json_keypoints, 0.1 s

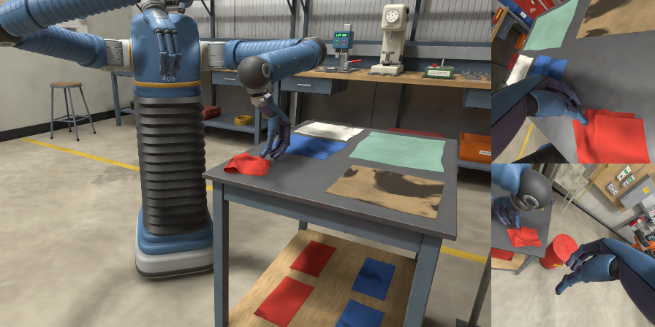R 769 -32 1063, -5 -2 -100, 96 26 -5, 42, tips 15 13 144, 23 70 142, 6 70 142, -11 70 137. L 845 240 831, 4 -21 -98, 22 -95 22, 24, tips 15 -22 145, 23 -61 143, 6 -61 142, -11 -61 137. Camera 1753 -78 1141, -91 25 -34, 26 97 2
{"right": {"points": [775.7, -30.1, 1182.4, 739.5, -40.0, 1064.2, 799.4, -23.9, 1060.9], "thumb": [15.0, 12.8, 144.4], "index": [23.1, 69.9, 142.1], "middle": [6.0, 69.8, 141.9], "ring": [-10.6, 70.4, 137.4]}, "left": {"points": [840.0, 265.8, 948.4, 850.1, 219.6, 836.0, 840.5, 261.0, 826.5], "thumb": [14.8, -22.5, 144.5], "index": [23.0, -61.0, 142.6], "middle": [5.9, -61.1, 142.1], "ring": [-10.7, -61.4, 137.3]}}

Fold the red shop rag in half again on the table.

{"right": {"points": [776.1, -30.2, 1182.2, 739.8, -40.0, 1064.1, 799.8, -23.9, 1060.7], "thumb": [15.1, 12.7, 144.4], "index": [23.0, 69.4, 142.3], "middle": [6.0, 69.2, 142.2], "ring": [-10.6, 70.0, 137.3]}, "left": {"points": [848.6, 262.0, 940.1, 860.3, 220.4, 826.0, 848.3, 262.1, 818.1], "thumb": [14.9, -22.3, 144.6], "index": [23.0, -61.5, 141.8], "middle": [6.0, -61.5, 141.9], "ring": [-10.8, -62.2, 137.3]}}
